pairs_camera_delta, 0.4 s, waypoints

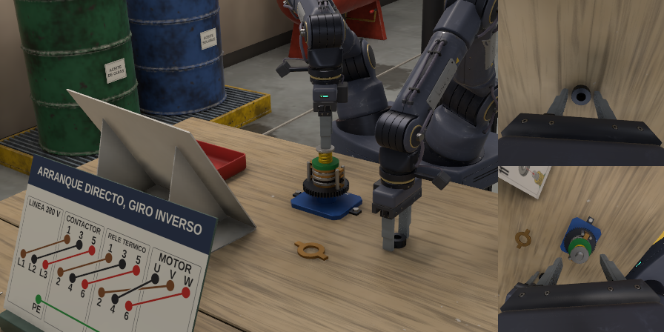R 163 -64 1585, 6 91 41, 14 -41 90, 72. L 288 141 1473, 6 91 41, -63 35 -69, 50. Base. Camera 759, -6 -91 -41

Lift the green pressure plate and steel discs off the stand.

R: position x=+1 y=+76 z=+33 rotation rx=+0.1 ry=-0.4 rz=-0.2 | L: position x=+0 y=+0 z=+0 | base forward=+0 left=+0 turn_left=+0.0
